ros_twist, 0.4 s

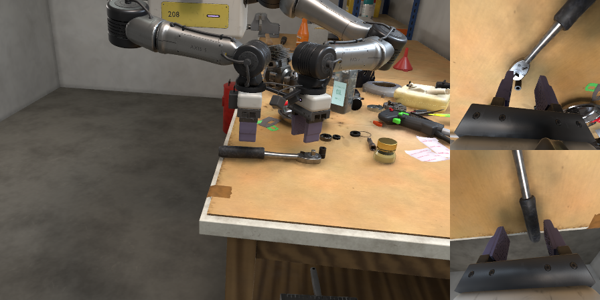R 478 200 68, 0 0 -100, 100 5 0, 62. L 473 337 71, 0 0 -100, -85 -53 0, 40. Camera 1399 242 446, -90 -9 -42, -12 99 3

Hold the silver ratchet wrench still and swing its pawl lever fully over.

right_twist: {linear: {x: 0.021, y: 0.010, z: -0.007}, angular: {x: 0.00, y: 0.00, z: 0.05}}
right_gripper: {position: 0.062}
left_twist: {linear: {x: 0.016, y: 0.012, z: -0.006}, angular: {x: 0.00, y: 0.01, z: 0.04}}
left_gripper: {position: 0.040}
